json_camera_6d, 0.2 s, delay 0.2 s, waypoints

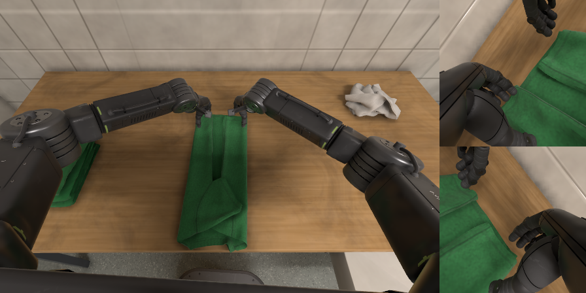R 72 -102 737, 0 57 82, -24 -80 56, 54, tips 12 6 104, 18 73 105, 3 73 105, -11 74 102, -23 75 92. L -58 -99 739, 0 57 82, -36 76 -54, 55, tips 12 -6 105, 18 -73 106, 3 -73 105, -11 -73 102, -23 -76 92. Base. Head 3 55. Camera 1409, 0 -57 -82
{"right": {"position": [0.072, -0.102, 0.737], "rotation": [-0.971, 0.199, -0.136, -0.241, -0.795, 0.556], "gripper": 0.054, "thumb": [0.012, 0.006, 0.104], "index": [0.018, 0.073, 0.105], "middle": [0.003, 0.073, 0.105], "ring": [-0.011, 0.074, 0.102], "little": [-0.023, 0.075, 0.092]}, "left": {"position": [-0.058, -0.099, 0.739], "rotation": [0.932, 0.298, -0.209, -0.364, 0.762, -0.535], "gripper": 0.055, "thumb": [0.012, -0.006, 0.105], "index": [0.018, -0.073, 0.106], "middle": [0.003, -0.073, 0.105], "ring": [-0.011, -0.073, 0.102], "little": [-0.023, -0.076, 0.092]}, "base": [0.000, 0.000, 0.000], "head": [0.055, 0.960]}

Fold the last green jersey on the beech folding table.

{"right": {"position": [0.058, -0.090, 0.769], "rotation": [-0.974, 0.186, -0.126, -0.224, -0.799, 0.557], "gripper": 0.055, "thumb": [0.013, 0.007, 0.104], "index": [0.018, 0.073, 0.105], "middle": [0.003, 0.073, 0.105], "ring": [-0.011, 0.073, 0.102], "little": [-0.023, 0.075, 0.092]}, "left": {"position": [-0.059, -0.099, 0.776], "rotation": [0.942, 0.275, -0.190, -0.334, 0.776, -0.535], "gripper": 0.055, "thumb": [0.012, -0.006, 0.105], "index": [0.018, -0.073, 0.106], "middle": [0.003, -0.072, 0.105], "ring": [-0.011, -0.073, 0.102], "little": [-0.023, -0.076, 0.092]}, "base": [0.000, -0.001, 0.001], "head": [0.055, 0.960]}
